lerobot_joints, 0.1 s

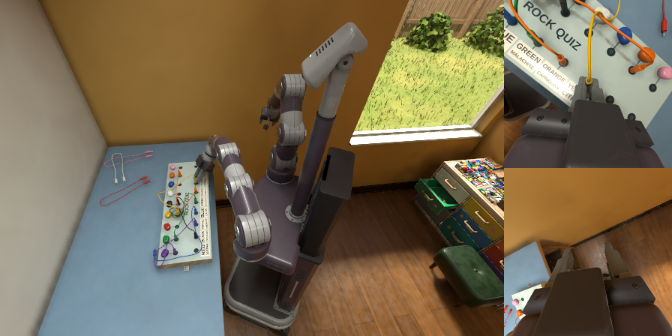R joints 62 -13 31 122 1 7 13, 234 -518 259, 26 -48 -84, -95 -28 -13, 60. L joints -51 80 -9 54 145 -72 -54, 479 -137 71, 30 49 -82, 86 -51 0, 11. Torso joints 671. Base. Camera -55 606 1043, 22 -68 -70, -94 -35 5
{"right_j1.pos": 62.1, "right_j2.pos": -13.0, "right_j3.pos": 30.6, "right_j4.pos": 121.8, "right_j5.pos": 1.2, "right_j6.pos": 7.4, "right_j7.pos": 12.7, "right_grip.pos": 64, "left_j1.pos": -51.0, "left_j2.pos": 79.8, "left_j3.pos": -8.8, "left_j4.pos": 53.9, "left_j5.pos": 145.4, "left_j6.pos": -72.1, "left_j7.pos": -53.7, "left_grip.pos": 12, "t1.pos": 670.6, "forward.pos": 0.0, "left.pos": 0.0, "turn_left.pos": 0.0}

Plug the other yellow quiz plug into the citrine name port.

{"right_j1.pos": 62.1, "right_j2.pos": -13.0, "right_j3.pos": 30.6, "right_j4.pos": 121.7, "right_j5.pos": 1.2, "right_j6.pos": 7.4, "right_j7.pos": 12.7, "right_grip.pos": 64, "left_j1.pos": -50.9, "left_j2.pos": 80.1, "left_j3.pos": -8.8, "left_j4.pos": 53.7, "left_j5.pos": 145.6, "left_j6.pos": -71.9, "left_j7.pos": -53.8, "left_grip.pos": 0, "t1.pos": 670.4, "forward.pos": 0.0, "left.pos": 0.0, "turn_left.pos": 0.0}
